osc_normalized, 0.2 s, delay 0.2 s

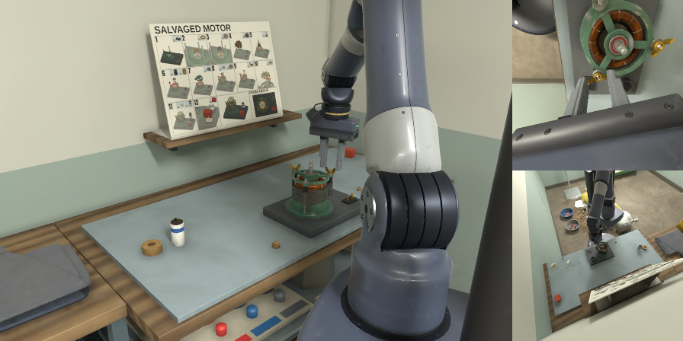R 308 -383 156, 2 0 -100, 100 -1 2, 30. Base. Camera -23 584 514, 46 -81 -35, -87 -49 0

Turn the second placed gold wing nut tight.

[-0.007, -0.001, 0.002, 0.000, 0.000, 0.000, 0.99, 0.001, -0.002, 0.000]
